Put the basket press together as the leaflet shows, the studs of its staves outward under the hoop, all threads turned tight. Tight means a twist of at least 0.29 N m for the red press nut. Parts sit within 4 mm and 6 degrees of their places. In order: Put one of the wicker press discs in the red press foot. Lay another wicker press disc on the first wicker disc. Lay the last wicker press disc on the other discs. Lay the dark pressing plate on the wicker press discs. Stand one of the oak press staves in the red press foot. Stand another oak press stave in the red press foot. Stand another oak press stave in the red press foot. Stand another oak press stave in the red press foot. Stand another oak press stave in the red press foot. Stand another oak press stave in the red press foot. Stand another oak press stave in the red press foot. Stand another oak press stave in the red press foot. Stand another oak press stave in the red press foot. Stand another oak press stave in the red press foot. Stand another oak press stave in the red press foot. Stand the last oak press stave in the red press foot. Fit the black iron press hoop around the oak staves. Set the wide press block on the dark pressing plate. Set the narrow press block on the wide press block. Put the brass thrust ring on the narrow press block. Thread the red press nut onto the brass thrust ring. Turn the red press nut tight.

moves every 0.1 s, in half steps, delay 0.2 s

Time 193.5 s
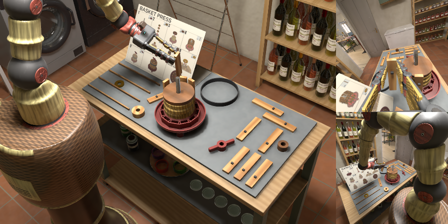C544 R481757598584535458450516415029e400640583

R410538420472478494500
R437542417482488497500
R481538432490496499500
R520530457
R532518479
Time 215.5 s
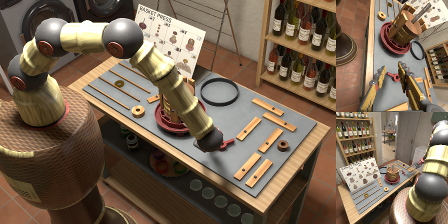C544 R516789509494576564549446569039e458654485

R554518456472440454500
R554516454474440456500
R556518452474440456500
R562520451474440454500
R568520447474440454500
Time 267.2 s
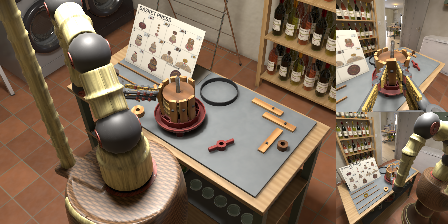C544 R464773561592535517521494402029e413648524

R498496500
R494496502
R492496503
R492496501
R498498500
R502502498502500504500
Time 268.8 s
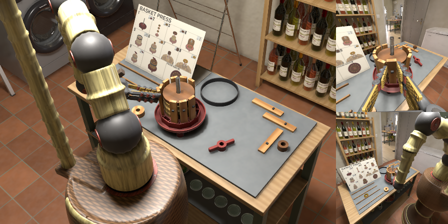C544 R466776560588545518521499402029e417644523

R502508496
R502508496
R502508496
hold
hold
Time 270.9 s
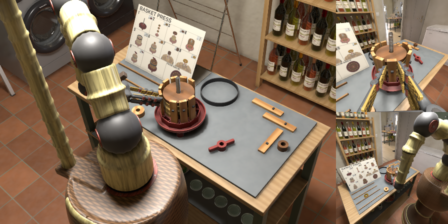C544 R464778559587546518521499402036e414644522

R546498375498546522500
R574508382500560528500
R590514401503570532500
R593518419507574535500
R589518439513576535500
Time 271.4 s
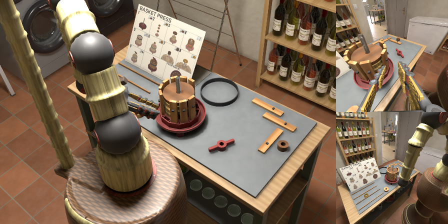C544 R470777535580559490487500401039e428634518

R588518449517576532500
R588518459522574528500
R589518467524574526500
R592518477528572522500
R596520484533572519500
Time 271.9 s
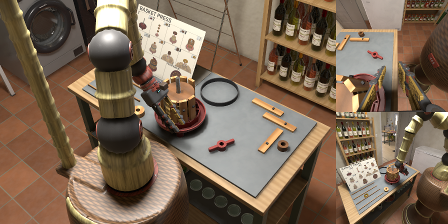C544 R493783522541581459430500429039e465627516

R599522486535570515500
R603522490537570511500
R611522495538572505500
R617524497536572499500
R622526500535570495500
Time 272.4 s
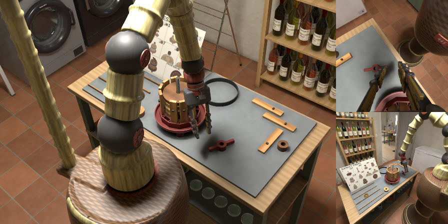C544 R518789519504596472401499485039e496627503

R630528503535568491500
R634528503531564488500
R634530501527560486500
R626532500521552486500
R612534499517542487500
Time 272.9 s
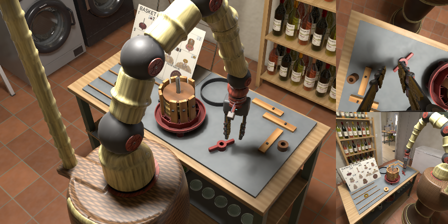C544 R552797520500600501410499544039e518634491

R588532499511526491500
R562528499505512492500
R530520500
R508514501500500498500
R498506502
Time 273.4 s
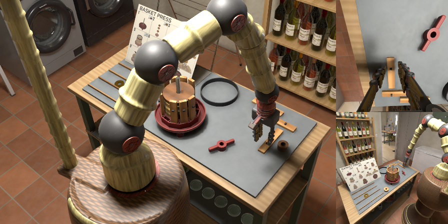C544 R577805520509599510425500567039e529644487

hold
hold
R496496500
hold
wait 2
R494496502
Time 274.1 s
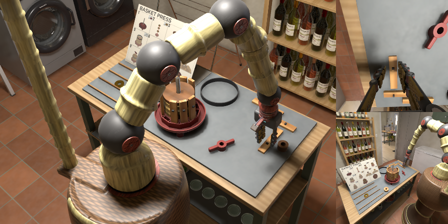C544 R577807520509599510425500566039e529645488

R492496501
hold
hold
hold
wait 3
R498516502
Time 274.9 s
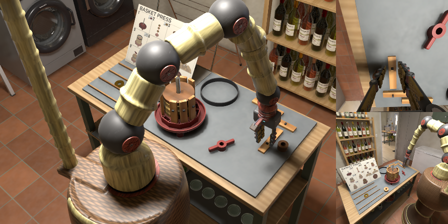C544 R576807520509599510425500566039e529645488

R500534502500502500500
R498540502
R500526500500500500481
R498512500
R496502498
hold
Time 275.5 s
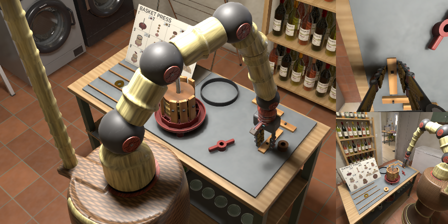C544 R577814521509599510426500567039e532651490

hold
hold
R498498500
hold
hold
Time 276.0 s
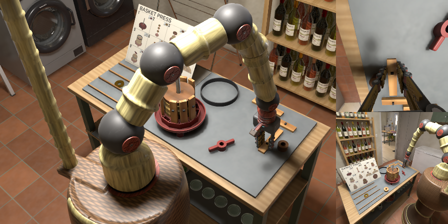C544 R577814521509599510426500567029e532651490

hold
R498468500
R492436501500502502500
R470406518496512522500
R441402535490522545500
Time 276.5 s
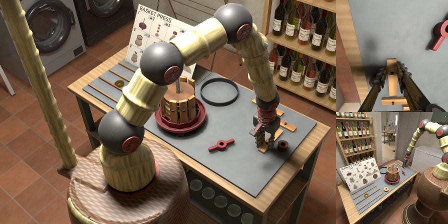C544 R577811521509599510426500567029e530647489

R422410552485528563500
R413426557482532571500
R417438553482534575500
R424444548484534575500
R428450540484534575500
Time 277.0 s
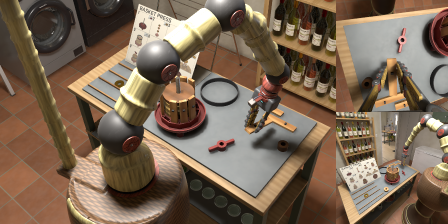C544 R561790531467595502446480582029e529644494

R431452537484536575500
R435454537484536575500
R439456537484536575500
R441456539484536575500
R438454541484536575500
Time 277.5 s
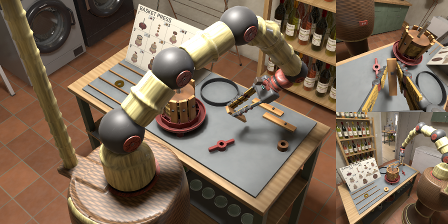C544 R544778541419558507489473596029e540664497

R432452545486534571500
R428458544487530565500
R431478538490520543500
R438500527496510522500
R457506517
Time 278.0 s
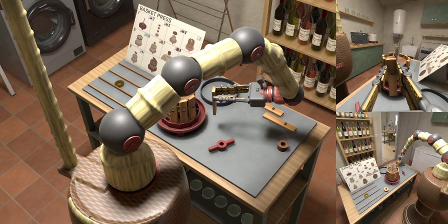C544 R529768552404506528527491596029e543679500

R473504508500502502500
hold
hold
hold
R496498500
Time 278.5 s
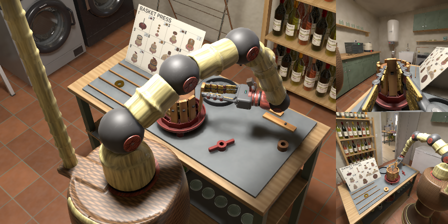C544 R521770555405501531530494595029e542679502

hold
R494498500
R496498500
hold
hold
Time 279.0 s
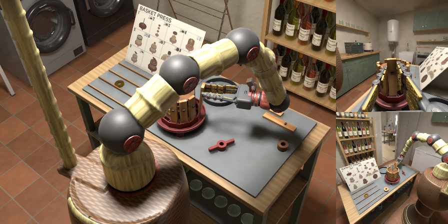C544 R521770555405501531530494595029e541680503

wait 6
R498496498
hold
hold
hold
R488504505
R477512510
R477516508
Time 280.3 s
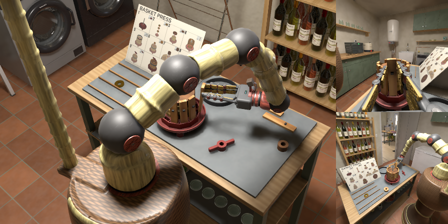C544 R521770556405501531530494595029e541680503

R484514505
R490510501
hold
R496500500
hold
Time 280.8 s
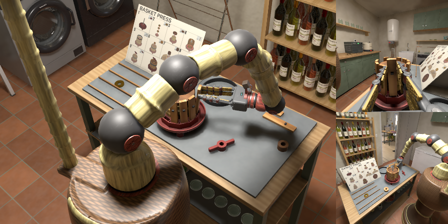C544 R518774557405501531530494595029e541682505

hold
hold
R494500500
hold
R494502500
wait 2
R494500500
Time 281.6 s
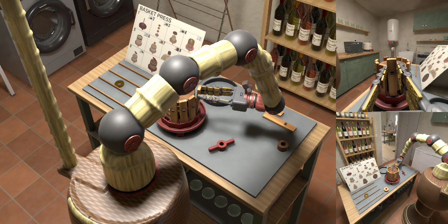C544 R518774557405501531530494595029e541683505

R494498500
R494498498
R498498494
R501498490
R503498488
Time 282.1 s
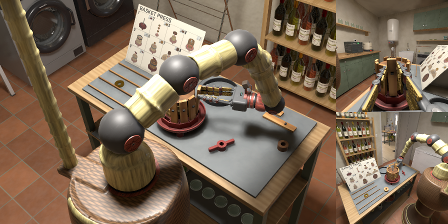C544 R518774557405501531530494595029e541683505

R501498490
R498498494498498498500
R496502500496498496500
R492504503493498493500
R490506505491500491500
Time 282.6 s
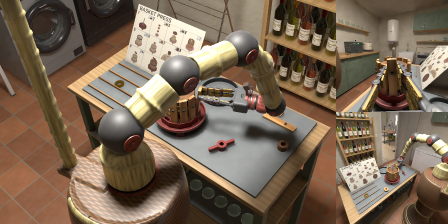C544 R518774556405501530530493595029e541683504

R490502505491500491500
R490502505493500493500
R492504505493498493500
R492506505494498496500
R492506505494500496500
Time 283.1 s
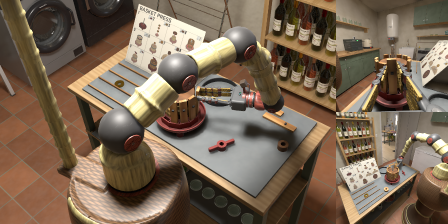C544 R516776558405509530530497595029e539680505

R492508503494500496500
R494506502
R496508500
R496508500
R496510500
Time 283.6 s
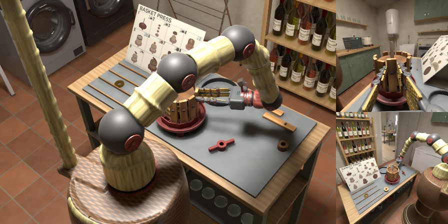C544 R516779559405512529529499596029e539680506

hold
hold
hold
R496496500500500498510
R496496500500500500507
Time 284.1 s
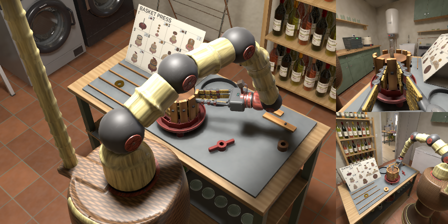C544 R515781559405513529529500596029e539681506

hold
hold
hold
hold
hold
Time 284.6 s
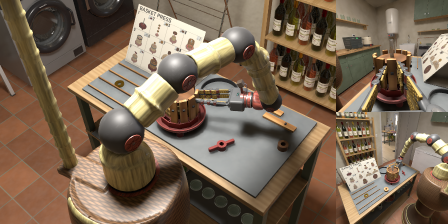C544 R515781559405513529529500596036e539681506

hold
hold
R525494490500500498503
R556492480504498496500
R580498474523484486500
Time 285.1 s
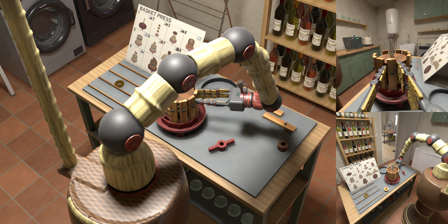C544 R517781558405513529529500596036e539681506

R584508477544466476500
R582514483555456468500
R573518488559454467500
R563518489559454465500
R561518489559452465500
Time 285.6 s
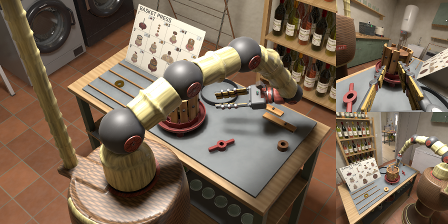C544 R538783553404525510500463593039e544690504

R559518487559452465500
R561520489561454465500
R559520491561454465500
R561518493559454465500
R561516493559452465500
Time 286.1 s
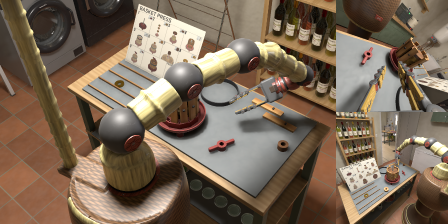C544 R554789551415552494453430554039e543690506

R563516491559454463500
R565516491559454463500
R567516489559454465500
R571516492559454465500
R577516492557454465500
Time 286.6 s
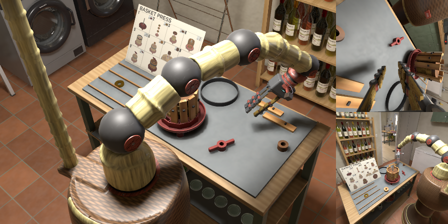C544 R571794549437578498423437491039e542679502

R583516493557454465500
R589518491559454465500
R595518490557458467500
R595522490551462470500
R581526491536472477500
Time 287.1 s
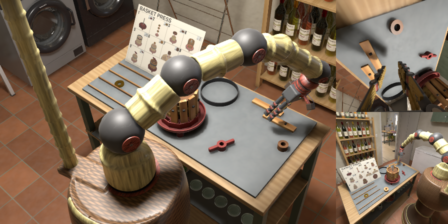C544 R593799547459589521425480437039e546676492

R561528495523484486500
R534522499
R512514499
hold
R496496500500500498500
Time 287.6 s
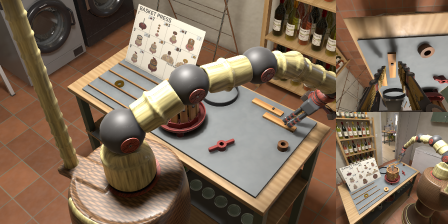C544 R608806546465588532433500426039e551687487

hold
hold
hold
hold
hold
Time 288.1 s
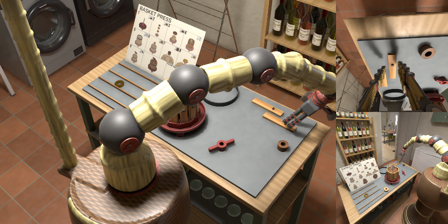C544 R608806546465588532433500426039e551687487

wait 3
R494494498
hold
hold
Re514510505
Re513510507
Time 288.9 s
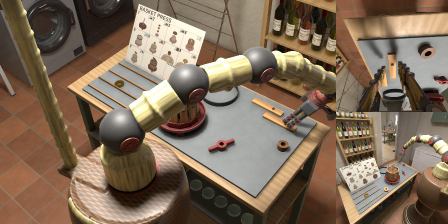C544 R608806546465588532433501426039e551686487

hold
hold
R496516500
R496536498500502500500
R494542498
R496528498
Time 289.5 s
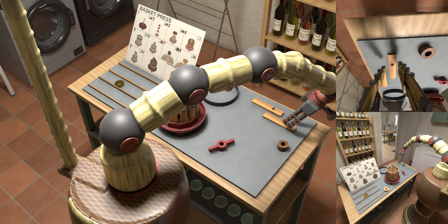C544 R608808546465588532433501426039e552689487

R496510500
hold
hold
R496496500500500500481
R498498500
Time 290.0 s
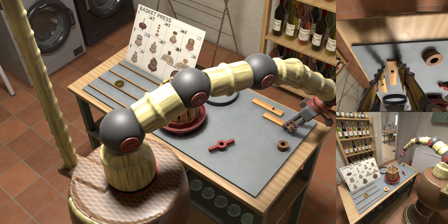C544 R608814546465588532433500426039e552692488

Re508508505
hold
hold
hold
hold
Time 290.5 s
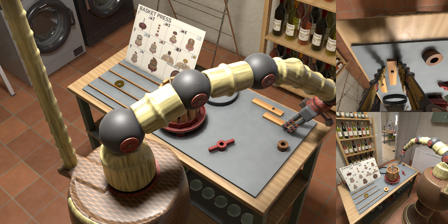C544 R608814546465588532432500426036e553692488

R496498500
hold
hold
hold
hold
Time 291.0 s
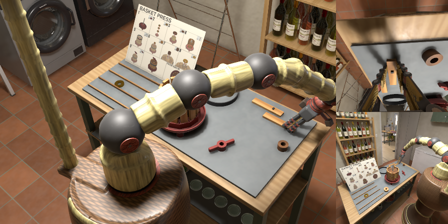C544 R608814546465588532433500426029e553692488

R496466500
R490436501498504502500
R461410513489520517500
R420412526475538536500
R397426536466550547500
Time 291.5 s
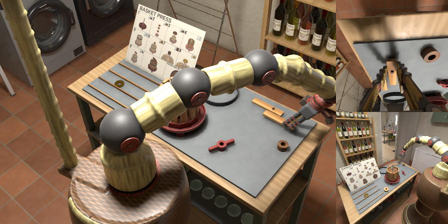C544 R607806546465588532431498428029e551683488

R395440536460552549500
R397454532456552549500
R405458528452550548500
R410460523446548548500
R412460521442544545500
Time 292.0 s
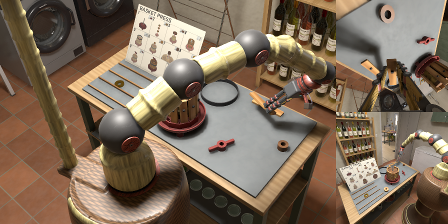C544 R582791555445580524418452471029e546675496

R416460521438542541500
R418462521437538537500
R422462522433536535500
R422458522431534533500
R424458522427530528500
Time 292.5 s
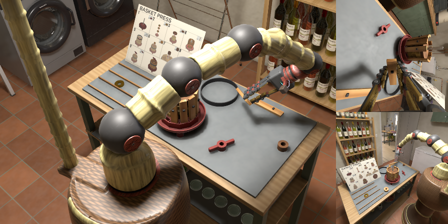C544 R562782560425565510440427532029e542677505

R422458524426528526500
R419454528424524522500
R415454529424522520500
R413454531424518516500
R411460529431514512500
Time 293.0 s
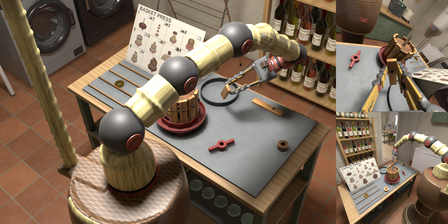C544 R542772567413548493469456584029e535680515

R418478517453508508500
R430498502476504504500
R452506492
R475504492
R490500495
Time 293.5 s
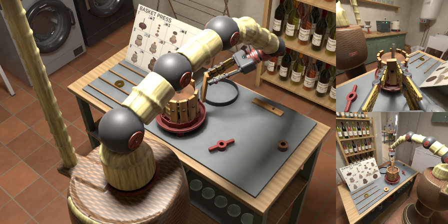C544 R523767571409536482478494597029e528679522

hold
hold
hold
hold
hold
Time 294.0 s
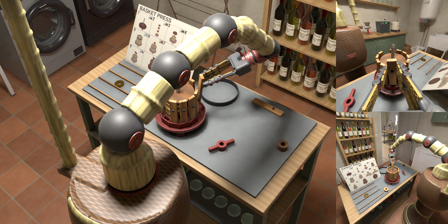C544 R521768571409536482479494597029e527678522

hold
R500498496
hold
hold
hold
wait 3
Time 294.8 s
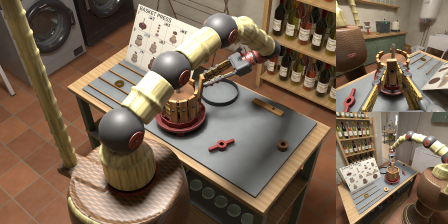C544 R521768571409536482479494597029e528678522

R492506501
R486516503498502502500
R484520501
R488514499
R492508497
R494504496
hold
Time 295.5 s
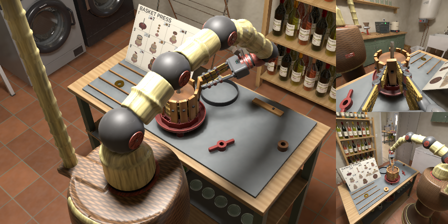C544 R519772572408535483479494598029e527681523

hold
hold
R498498498
R498496496
R502496494
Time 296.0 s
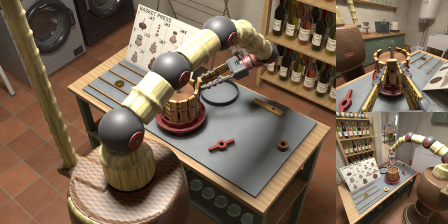C544 R519773571408535483480494598029e527681523

R507496491
R507498491
R505498492
R498500496500498496500
R494502498498498494500
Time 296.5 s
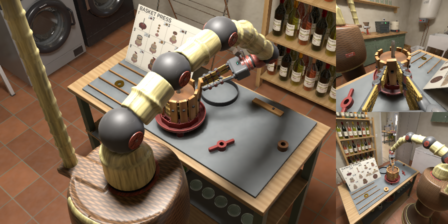C544 R520773570408535483480494598029e528681522

R490502501497498492500
R488502501497500492500
R488502501497500490500
R488502499499500492500
R488502499498500494500
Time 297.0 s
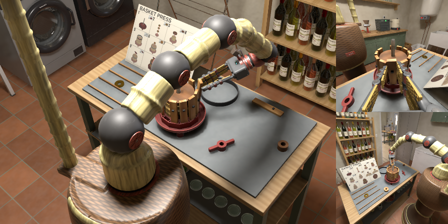C544 R519774571410540482479496598029e526678523

R490504501498500494500
R490506501497500494500
R490506501498500494500
R492506499
R494506500500500498500
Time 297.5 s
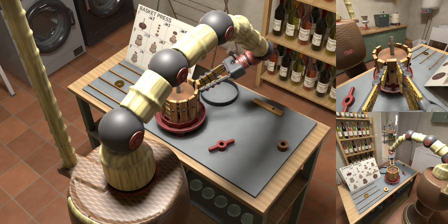C544 R517776571413545481479500598029e524676524

R496508500
R498510500
R498506498
hold
hold
